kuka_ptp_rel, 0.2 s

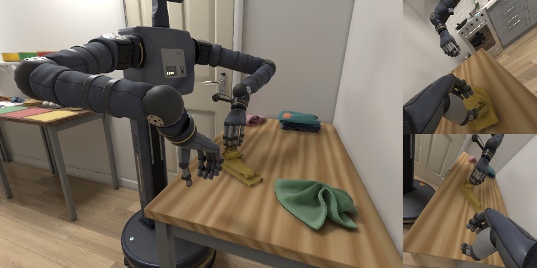R joints 68 60 -77 84 116 -74 -79, 506 -298 898, -1 0 -100, -8 100 0, 34, tips 15 22 124, 21 71 125, 4 72 125, -13 72 122, -28 74 109. L joints 72 41 -101 122 45 -34 28, 401 0 865, 6 -15 -99, -37 92 -16, 32, tips 15 -23 125, 21 -70 126, 4 -70 126, -13 -71 122, -27 -73 109. Torso joints 698. Base. Camera 839 -647 1172, -63 71 -32, 75 66 -2

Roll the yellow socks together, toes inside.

R: PTP_REL {A1 -0.01, A2 -0.02, A3 0.00, A4 -0.06, A5 0.02, A6 -0.02, A7 -0.05}
R: GRIP(34.6)
L: PTP_REL {A1 -1.85, A2 4.05, A3 0.21, A4 1.89, A5 -2.29, A6 3.50, A7 -0.77}
L: GRIP(33.7)
L: SET_index({index_x 0.0, index_y -1.2, index_z 0.0})
L: SET_ring({ring_x 0.0, ring_y -1.0, ring_z 0.0})
